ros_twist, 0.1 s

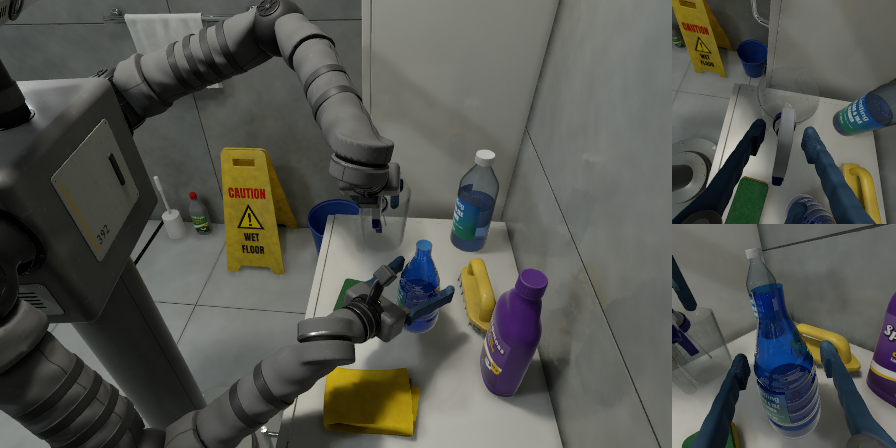R 627 -27 113, 68 68 -26, 71 -70 0, 95. L 556 117 195, 15 61 -78, 98 -16 6, 50. Camera 498 -551 711, -3 76 -65, 100 0 -5

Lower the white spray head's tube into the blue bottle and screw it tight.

right_twist: {linear: {x: 0.000, y: -0.001, z: 0.000}, angular: {x: 0.00, y: 0.00, z: 0.00}}
right_gripper: {position: 0.095}
left_twist: {linear: {x: 0.000, y: -0.001, z: 0.000}, angular: {x: 0.00, y: 0.00, z: 0.00}}
left_gripper: {position: 0.010}
